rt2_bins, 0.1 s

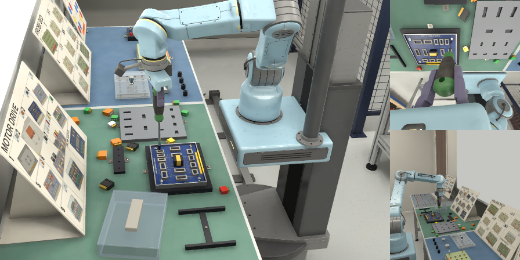R 450 264 193, -4 0 -100, 21 -98 -1, 31. Base. Camera 562 1447 852, -16 -83 -54, -99 16 4

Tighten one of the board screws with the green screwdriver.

0 128 128 128 128 128 128 254 128 128 128
